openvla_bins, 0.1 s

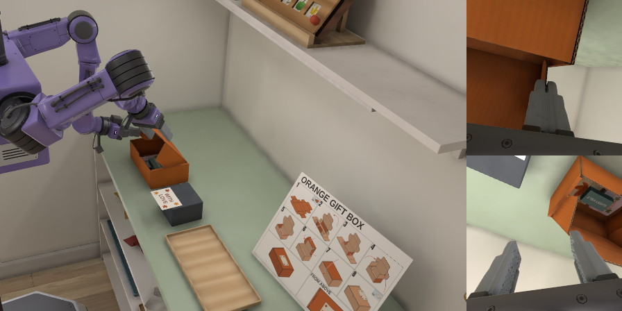R -239 -67 1627, 34 54 77, -87 -13 47, 64. L -366 -88 1884, 75 13 64, -54 -44 72, 2. Base. Camera 1874, 9 -84 -53

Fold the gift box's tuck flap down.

129 121 131 122 117 122 173 128 128 128 128 128 128 0 128 128 128
